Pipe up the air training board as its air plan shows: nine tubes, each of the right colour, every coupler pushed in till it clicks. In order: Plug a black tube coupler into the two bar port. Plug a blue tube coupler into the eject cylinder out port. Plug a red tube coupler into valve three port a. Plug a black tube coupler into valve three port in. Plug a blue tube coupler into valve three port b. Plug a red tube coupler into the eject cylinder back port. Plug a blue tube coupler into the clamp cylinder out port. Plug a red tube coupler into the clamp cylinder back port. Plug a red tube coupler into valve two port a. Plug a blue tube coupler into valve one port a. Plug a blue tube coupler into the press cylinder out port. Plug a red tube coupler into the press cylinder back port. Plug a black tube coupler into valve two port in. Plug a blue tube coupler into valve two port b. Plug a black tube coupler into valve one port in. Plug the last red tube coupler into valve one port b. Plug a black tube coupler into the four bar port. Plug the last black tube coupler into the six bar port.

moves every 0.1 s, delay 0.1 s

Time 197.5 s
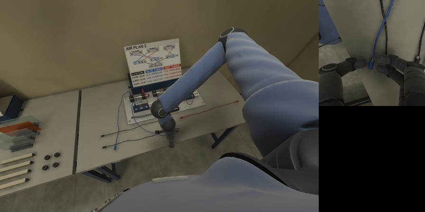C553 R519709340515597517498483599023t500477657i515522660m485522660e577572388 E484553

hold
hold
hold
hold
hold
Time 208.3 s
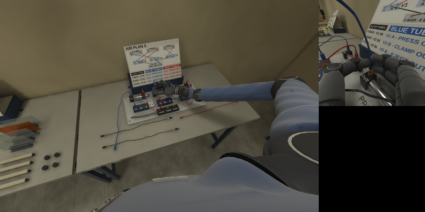C553 R487686433410521539540502592002t500484660i515506660m485512662e639604348 E484553

R499504498e496502502
R499504499e496502502
R499504499e496504501
R499505498i500491495e497504501
R499505499t500514492i500490494m500487493
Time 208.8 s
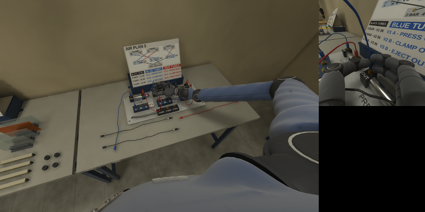C553 R487689433410522539540503592002t500485660i515506661m485512662e638604349 E484553

R499507499t500515491i500489493m500486492
R500508498i500488493m500485492
R499508498
R499508498t500516490
hold
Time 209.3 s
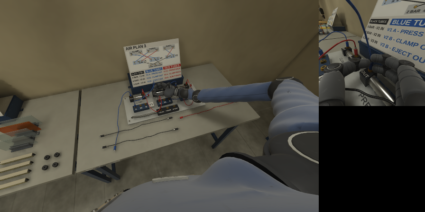C553 R487691434410522539540502592002t500485660i515506661m485512662e637605349 E484553

R499499499
hold
R499499499
hold
hold
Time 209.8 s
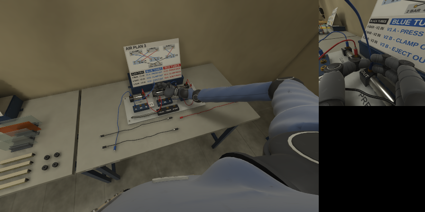C553 R487691434410522539540503591002t500485660i515506661m485512662e637605349 E484553

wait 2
R499499498t500514491i500490493m500487492
Rt500506495i500500496m500495495
Rt500495500i500511499m500506498
Rt500491499i500514499m500510498
Rt500490500i500515501m500511499
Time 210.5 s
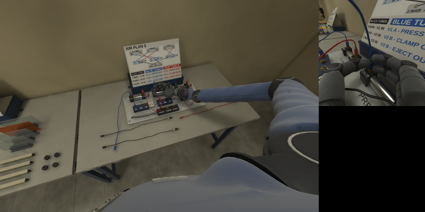C553 R487691433410522539540503592007t500483659i515512659m485514660e637605348 E484553

Rt500494500i500509501m500507501
Rt500499500i500504501
hold
hold
Rm500499500
R502494498
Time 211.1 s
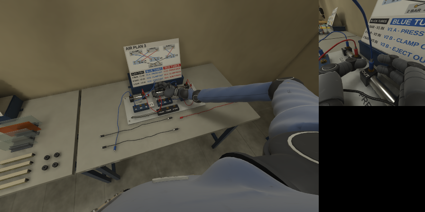C553 R487691433411522539540503591025t500476659i515523660m485523660e637605348 E484553

R508485495
R518479491
R530479485
R542482480e533476479
R551484476e536474474
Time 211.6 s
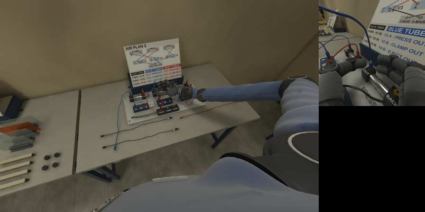C553 R495684430411522539541503591024t500476659i515523660m485522660e646599343 E484553

R551478478m500501500e537472470
R545465482501499499500e535466471
R543461488504498495500
R551474491508497489500
R560487494512495483500m500500499
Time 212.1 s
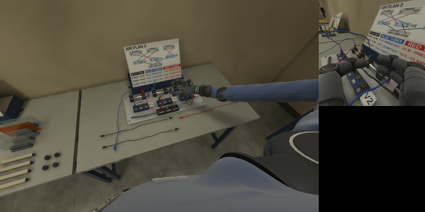C553 R521670420411524540541499591024t500476659i515523660m485523660e665581328 E484553

R563494494515493478500
R563496495515491474500
R562497495514490471500
R562497495512488469500m500500501
R562498494509487467500
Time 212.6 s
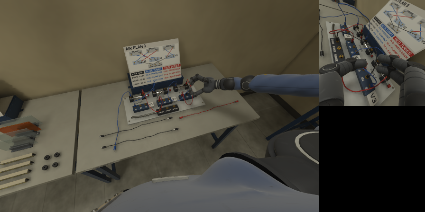C553 R555667418422549539520461590024t500476659i515523660m485522659e679563310 E484553

R561499495505489467500
R561499495500491469500
R561500495495494471500
R561502496492499472500
R560505496490502474500
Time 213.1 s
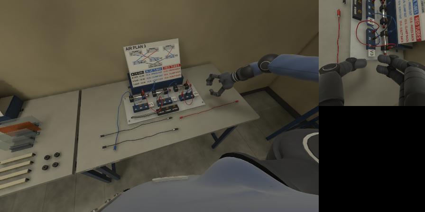C553 R590669415453583531479455587024t500476659i515523660m485523660e683554301 E484553

R561507496490503475500
R559510496490504477500
R559515496491504478500e491506522
R557520496492503481500e492505520
R553525496494502484500
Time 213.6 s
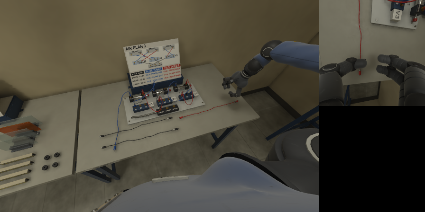C553 R625675413493598517470481594024t500476659i515523660m485523660e681555307 E484553

R547531496495501487500
R537535496497501491500
R526535497499501494500
R517533498
R509527499500500498500
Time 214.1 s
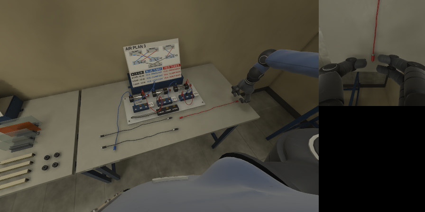C553 R648693411511599509470494595024t500476659i515523660m485523660e678559312 E484553

R504521499
R500513499
R499505498
hold
R500498499
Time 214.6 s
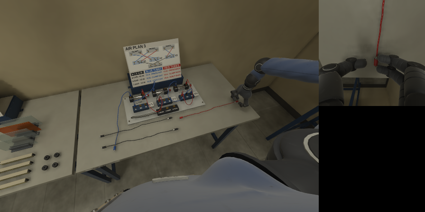C553 R651703410513599509470495595024t500476659i515523660m485523660e676562315 E484553

hold
R499498502
R499497506
R499497509
R500497509501501500500
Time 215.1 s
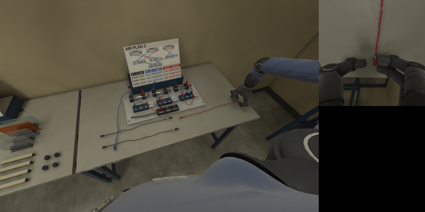C553 R651703412513599509470495595024t500476659i515523660m485523660e676562316 E484553

R500497506
hold
hold
hold
R499499499
R499501499
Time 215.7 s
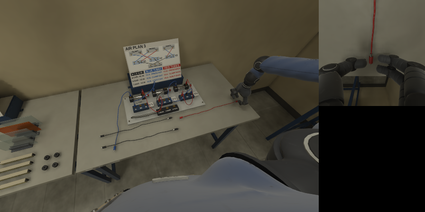C553 R652703415513599510471494595024t500476659i515523660m485523660e675563317 E484553

R498503499
R498504499500499499500
R499503499
R499503498
R499503498
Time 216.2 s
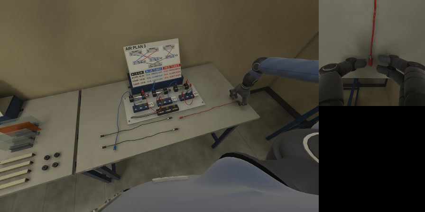C553 R651705415514599510470495595024t500476659i515523660m485523660e674564318 E484553

R499504498
R500504498
R500503499e496502507
R499503499
R499503499500500500500
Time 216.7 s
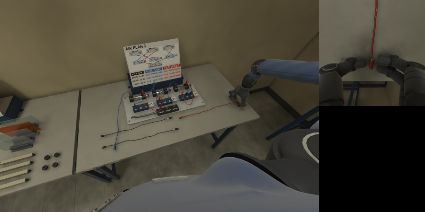C553 R651708415514599510470495595024t500476659i515523660m485523660e673565319 E484553

R499503499
R499498499
Ri500500501
hold
R499498499
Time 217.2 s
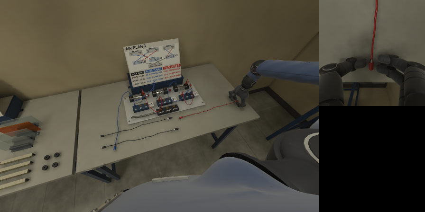C553 R651709415514599510470495595024t500476659i515523660m485523660e673565320 E484553

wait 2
Rt500502500i500498500m500497500
Rt500505500i500495500m500495500
Rm500495500
Rt500504500i500495500m500495500
Rt500503500i500495500m500495500
Rt500503500i500495500m500495500
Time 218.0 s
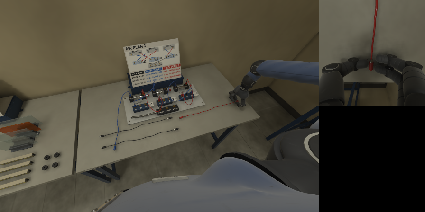C553 R651709415514599510470495595014t500481659i515518660m485517660e673565320 E484553

Rt500503500i500495500m500494500
Rt500504500i500495501m500494500
Rt500499500i500495501m500499500
R499499499i500495500
R500501498i500494499
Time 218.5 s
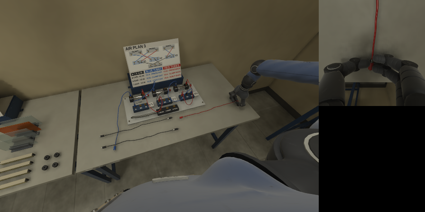C553 R651709415514599510470495595005t500484659i515511661m485511661e673565320 E484553

Ri500494499
R500500498t500503499i500499500m500498499
Rt500505498i500499499m500496498
Ri500499499
R499500499t500505498i500498499
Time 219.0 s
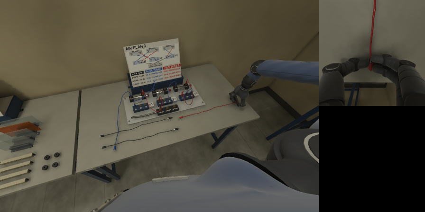C553 R651709415514599510470495595004t500483659i515507660m485512660e673565320 E484553

R499500499t500505498i500497499m500495498
hold
Rt500506497
hold
Rt500507497i500496498m500494497
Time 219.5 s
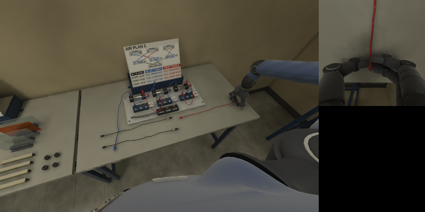C553 R651709415514599510470495595004t500483659i515507659m485511660e673565320 E484553

hold
Rt500508497i500495498m500493497
R499497499
R498489499t500508495i500494497m500492496
R497479499t500509495i500493497
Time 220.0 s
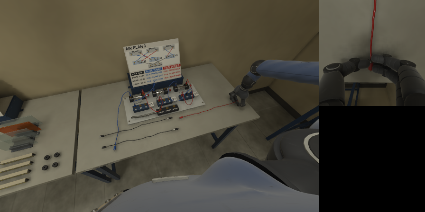C553 R651709415514599510470495595003t500484659i515508660m485511661e673565320 E484553

R491466500t500510494i500492496m500491495
R483457501501501501500
R471452504504504503500t500511494i500491495m500490495
R461452505507507506500
R452457507510510509500t500512493m500489494
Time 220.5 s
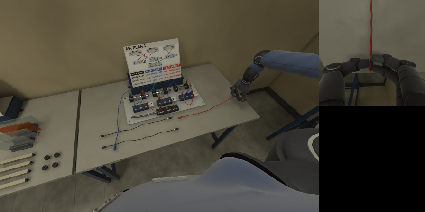C553 R644691416512598513472491596003t500484659i515508660m485511661e676560315 E484553

R445465508513513511500i500490495
R441473508515515515500t500513492i500490494m500488493
R439479508516516518500
R437483509517518522500
R437488509517518525500t500514492i500489494m500487493
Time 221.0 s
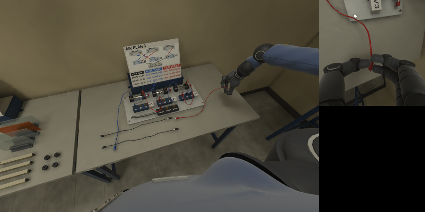C553 R614674422496593535502465594002t500484659i515507660m485511661e680557309 E484553

R436491509517517527500
R436494508517516529500t500515491
R437497508515515531500
R438498509514513532500e493515514
R439500509513511531500
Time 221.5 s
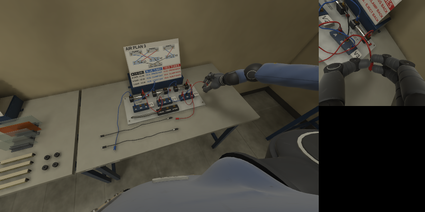C553 R579669428472571565551454573002t500485659i515507660m485511661e680560308 E484553

R437500510512509531500
R437504509510507530500
R435505509509505529500i500488493m500486492
R437506510508504525500e464551537
R436508510507503521500e459551537
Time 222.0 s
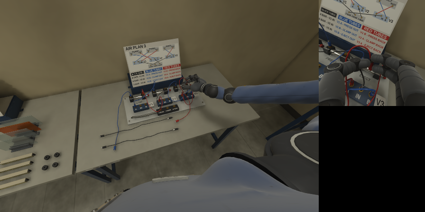C553 R544670435453537580581481556002t500485659i515507660m485511661e669578324 E484553

R441510509505502515500e460547531
R448514507503501511500e462543525
R459518505502500506500e467535519
R471521503502500503500e473528513
R483521501e480521508
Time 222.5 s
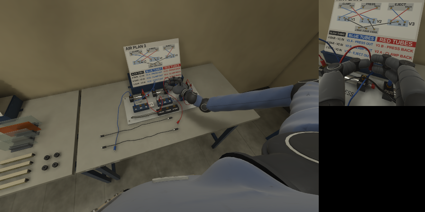C553 R516676440448520583585499553002t500485659i515507661m485511661e650600339 E484553

R492519500t500514492i500489494m500487493
R497511499t500511493i500491495m500489494
hold
hold
R499499499
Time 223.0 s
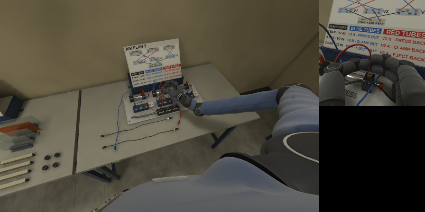C553 R511685441448518584585500553002t500485659i515507661m485511661e643608341 E484553

hold
hold
hold
R499500499
R499502499502500500500
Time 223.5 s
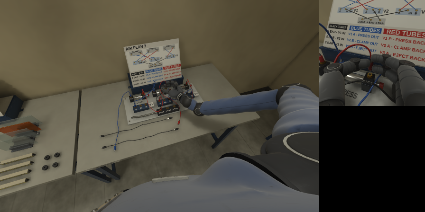C553 R511685441448518584585500553002t500485659i515507661m485511661e643608341 E484553

R498503499503500499500
R498504499504500499500
R499504500504500500500
R498504499503500500500t500512493
R498503499
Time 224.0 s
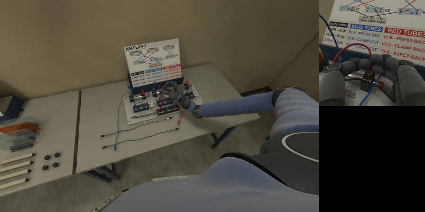C553 R510687441448514584585496553002t500485659i515507661m485511661e641611341 E484553

R499504499
R500504499
R500504498
R500504498
R500505499t500513492i500490494m500488494
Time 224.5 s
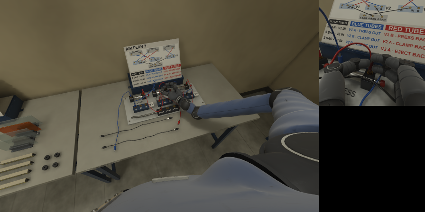C553 R510690441448513585585496553002t500485660i515507661m485511661e640613341 E484553

R500506499t500515491i500489493m500487493
R500507499t500516490i500488492m500486492e497502502
R500508499e497501503
R500507499
R500508498
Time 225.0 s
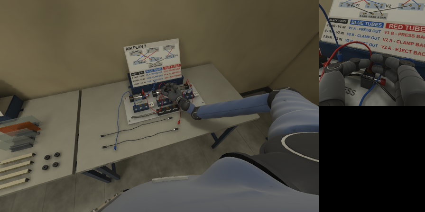C553 R510691442448513585585496553002t500485660i515507661m485511661e638614343 E484553

R500499499
hold
hold
hold
hold
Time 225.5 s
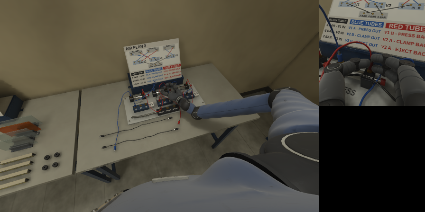C553 R510691441448513584585496553002t500485660i515507661m485511661e639614342 E484553

hold
R500499498t500515491i500489493m500487493
Rt500508494i500497496m500494495
Rt500498498i500509499m500505498
Rt500492500i500513499m500512498
Rt500490501i500515500m500512499
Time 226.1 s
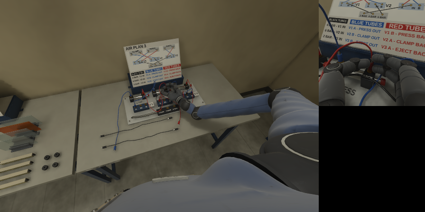C553 R510691441448513585585496553006t500484658i515511659m485513660e639614342 E484553

R499498499t500492500i500510500m500511500
Rt500497500i500504501
Rm500504501
Rt500501500
Rm500501501
R500496497m500500501
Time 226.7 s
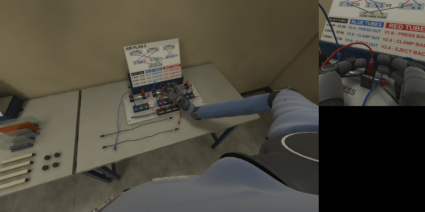C553 R510691441448513585585496553026t500475659i515523660m485526660e639614342 E484553

R503487491m500499500
R507480482m500498500
R512479469m500498500e521486488
R515481458m500498500e523487484
R517483448m500498500e526488479
